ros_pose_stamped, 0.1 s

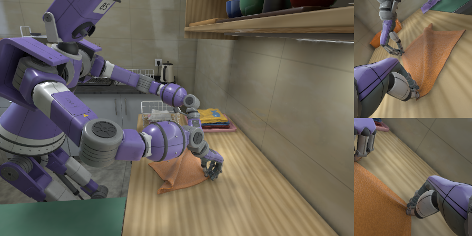R 628 -168 18, -1 2 -100, 94 34 0, 0, tips 18 40 125, 22 52 126, 9 52 126, -13 47 121. L 587 32 18, 0 0 -100, -17 98 0, 0, tips 15 -38 126, 22 -53 126, 7 -51 126, -13 -47 122. Base. Camera 451 -825 528, 6 92 -38, 100 -5 4
right_pose: {position: {x: 0.6281, y: -0.1683, z: 0.0180}, orientation: {x: -0.573, y: -0.820, z: -0.007, w: 0.010}}
right_gripper: {position: 0.0000}
right_thumb: {thumb_x: 0.0177, thumb_y: 0.0396, thumb_z: 0.1253}
right_index: {index_x: 0.0222, index_y: 0.0522, index_z: 0.1262}
right_middle: {middle_x: 0.0086, middle_y: 0.0524, middle_z: 0.1262}
right_ring: {ring_x: -0.0127, ring_y: 0.0467, ring_z: 0.1214}
left_pose: {position: {x: 0.5868, y: 0.0323, z: 0.0178}, orientation: {x: -0.087, y: 0.996, z: 0.000, w: 0.001}}
left_gripper: {position: 0.0000}
left_thumb: {thumb_x: 0.0153, thumb_y: -0.0377, thumb_z: 0.1256}
left_index: {index_x: 0.0215, index_y: -0.0531, index_z: 0.1264}
left_middle: {middle_x: 0.0072, middle_y: -0.0509, middle_z: 0.1260}
left_ring: {ring_x: -0.0126, ring_y: -0.0467, ring_z: 0.1215}
base: {forward: 0.0000, left: 0.0000, turn_left: 0.000}

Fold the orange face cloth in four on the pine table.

right_pose: {position: {x: 0.6274, y: -0.1690, z: 0.0175}, orientation: {x: -0.573, y: -0.820, z: -0.005, w: 0.011}}
right_thumb: {thumb_x: 0.0214, thumb_y: 0.0832, thumb_z: 0.0998}
right_index: {index_x: 0.0181, index_y: 0.0259, index_z: 0.1124}
right_middle: {middle_x: 0.0047, middle_y: 0.0382, middle_z: 0.1183}
right_ring: {ring_x: -0.0127, ring_y: 0.0466, ring_z: 0.1214}
left_pose: {position: {x: 0.5868, y: 0.0333, z: 0.0175}, orientation: {x: -0.086, y: 0.996, z: 0.002, w: 0.000}}
left_thumb: {thumb_x: 0.0215, thumb_y: -0.0841, thumb_z: 0.0988}
left_index: {index_x: 0.0180, index_y: -0.0232, index_z: 0.1111}
left_middle: {middle_x: 0.0046, middle_y: -0.0378, middle_z: 0.1185}
left_ring: {ring_x: -0.0126, ring_y: -0.0466, ring_z: 0.1215}
